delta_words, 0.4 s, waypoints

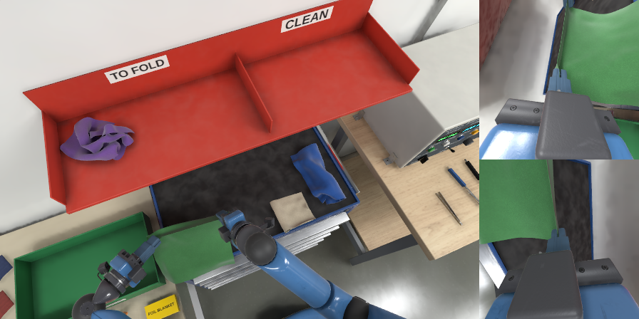R -71 857 232, -47 70 54, -26 -70 67, 2. L -269 860 157, 55 26 79, 16 90 -41, 2. Base. Camera 991, -2 90 44, 100 2 0

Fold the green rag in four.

R left 8 down 18 away 26 tipaway 0 close 1 L left 9 down 19 away 25 ccw 1 close 1 B500500500
